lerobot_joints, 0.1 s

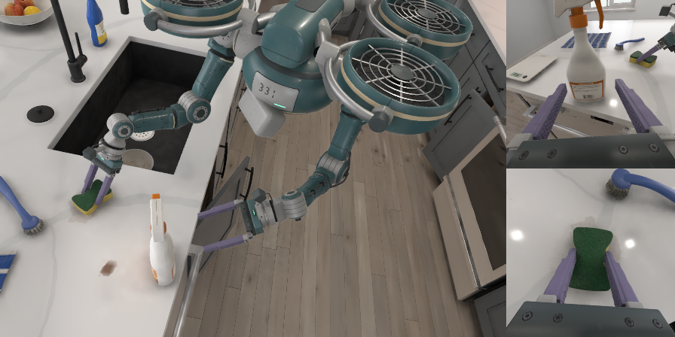R joints 28 3 30 73 4 -65 154, 483 -351 256, 60 -7 -79, -11 -99 1, 45. L joints 13 6 -11 96 55 -50 134, 458 16 372, 64 -70 -30, -74 -67 0, 80. Torso joints 691. Camera 807 208 1131, -60 -19 -77, -47 87 15
{"right_j1.pos": 27.8, "right_j2.pos": 3.5, "right_j3.pos": 30.0, "right_j4.pos": 73.4, "right_j5.pos": 4.4, "right_j6.pos": -65.0, "right_j7.pos": 153.7, "right_grip.pos": 56, "left_j1.pos": 12.7, "left_j2.pos": 6.0, "left_j3.pos": -11.1, "left_j4.pos": 96.3, "left_j5.pos": 55.1, "left_j6.pos": -49.5, "left_j7.pos": 133.6, "left_grip.pos": 100, "t1.pos": 690.6}

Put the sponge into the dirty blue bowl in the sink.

{"right_j1.pos": 28.0, "right_j2.pos": 3.4, "right_j3.pos": 30.0, "right_j4.pos": 72.9, "right_j5.pos": 4.4, "right_j6.pos": -64.9, "right_j7.pos": 153.7, "right_grip.pos": 52, "left_j1.pos": 12.6, "left_j2.pos": 6.1, "left_j3.pos": -11.1, "left_j4.pos": 96.4, "left_j5.pos": 55.1, "left_j6.pos": -49.6, "left_j7.pos": 133.6, "left_grip.pos": 100, "t1.pos": 690.6}
